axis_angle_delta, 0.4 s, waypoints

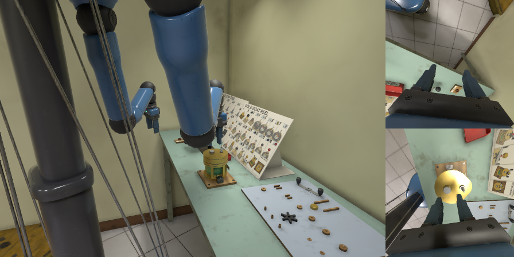R 458 89 184, 0 0 -100, 95 -32 0, 34. L 389 505 163, 11 10 -99, 2 99 10, 64. Base. Camera -166 -581 527, 58 76 -30, 79 -61 -3

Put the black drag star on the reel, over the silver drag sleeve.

right position: 0.2 -9.1 -2.4; rotation: -0.01 0.00 1.00 23.4; gripper: 6.9
left position: 0.0 0.0 0.0
base: 0.0 0.0 0.0
